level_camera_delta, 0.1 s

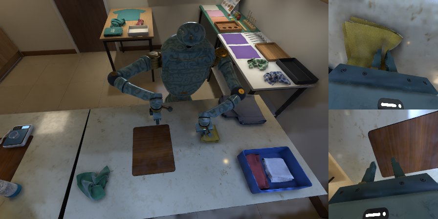R -52 831 556, 0 100 0, 10 0 -100, 43. L 280 958 519, 17 99 0, -98 17 -5, 13. Base. Camera 981, 0 79 61, 100 1 0

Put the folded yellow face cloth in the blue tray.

R500500500 L503503500500499500493 B500500500
